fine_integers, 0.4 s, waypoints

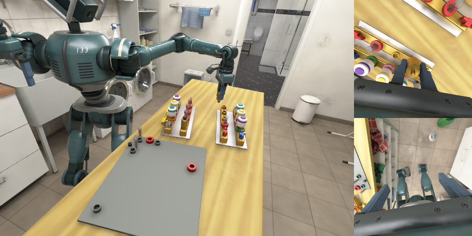R 347 -63 1152, 0 0 -100, 0 -100 0, 110. L 19 670 1010, 1 -1 -100, -99 -16 -1, 29. Base. Camera 870 473 1383, -85 -1 -52, -5 100 6
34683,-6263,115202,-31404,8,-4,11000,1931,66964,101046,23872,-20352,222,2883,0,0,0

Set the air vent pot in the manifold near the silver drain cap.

34689,-6277,115187,-31409,8,-6,11000,-4936,71702,98389,24224,-19981,115,128,3,-17,2
